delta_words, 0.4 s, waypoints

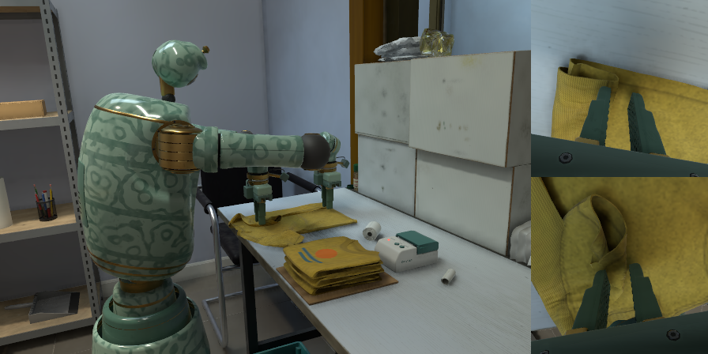R -41 447 1283, -1 100 1, 36 1 -93, 22. L 191 452 1417, -1 100 0, 36 1 -93, 20. Base. Camera 1228, -1 24 97, 100 6 0

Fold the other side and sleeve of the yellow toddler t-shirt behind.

R right 41 up 78 near 39 ccw 2 open 3 L left 32 up 79 cw 2 open 4 B500500500
